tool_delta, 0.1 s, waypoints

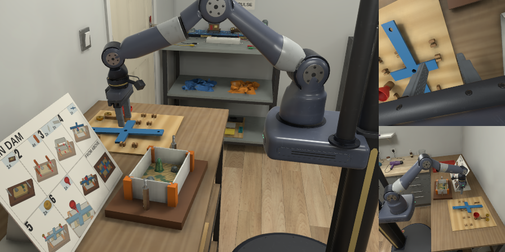R -214 522 1185, 7 99 8, -20 10 -97, 53. Base. Camera 1492, 0 42 91, 100 -1 0

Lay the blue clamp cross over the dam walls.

R434406513499499501505 B500500500
